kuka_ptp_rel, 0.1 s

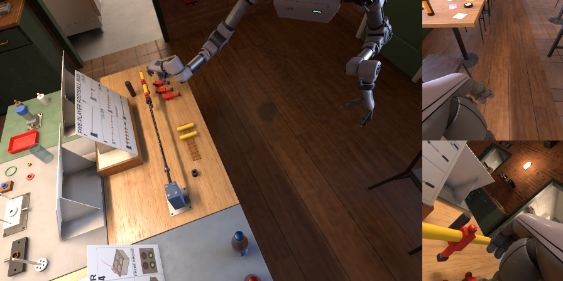R joints 19 33 70 -31 -91 77, 432 -682 996, -19 -40 -90, -1 -91 40, 39, tips 15 20 124, 23 73 125, 5 74 125, -11 40 66, -27 38 60. L joints -36 23 135 0 -74 98, 301 345 915, 29 -42 -86, -35 -88 31, 96, tips 15 12 123, 26 -105 124, 5 -106 125, -16 -106 122, -40 -102 103. Torso joints 536. Base. Camera 1223 150 1873, -47 -33 -82, -42 90 -11

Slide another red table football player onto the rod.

R: PTP_REL {A1 -0.63, A2 -0.55, A3 0.89, A4 0.05, A5 -1.06, A6 4.32}
R: GRIP(39.1)
L: PTP_REL {A1 0.01, A2 0.05, A3 0.00, A4 0.02, A5 0.00, A6 0.03}
